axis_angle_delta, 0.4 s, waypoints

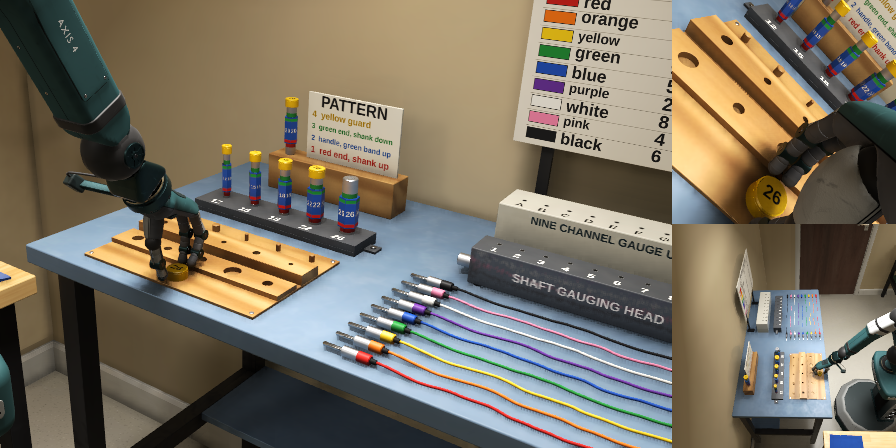R 487 31 23, 3 -1 -100, 100 5 3, 38, tips 15 20 124, 24 73 125, 7 73 125. Base. Camera -227 -685 505, 79 49 -38, 55 -84 5

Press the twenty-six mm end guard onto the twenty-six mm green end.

position: -0.1 0.0 -0.6; rotation: -0.63 -0.53 -0.56 0.1; gripper: 3.8; thumb: 0.0 0.0 0.0; index: 0.0 0.0 0.0
base: 0.0 0.0 0.0
